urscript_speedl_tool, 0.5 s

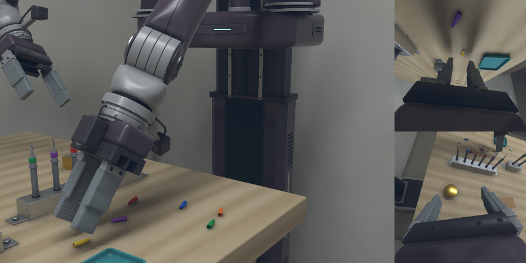R -294 110 812, 53 73 -43, -35 -28 -89, 94. L -147 211 478, -41 83 -39, 69 0 -72, 34. Camera 251, 0 22 98, 100 1 0

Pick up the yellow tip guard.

speedl(in_tool([0.000, 0.000, 0.000, 0.00, 0.00, 0.00]), a=5) # right
rq_move(0) # right
speedl(in_tool([0.000, 0.006, 0.034, 0.00, 0.00, 0.00]), a=5) # left
rq_move(219) # left
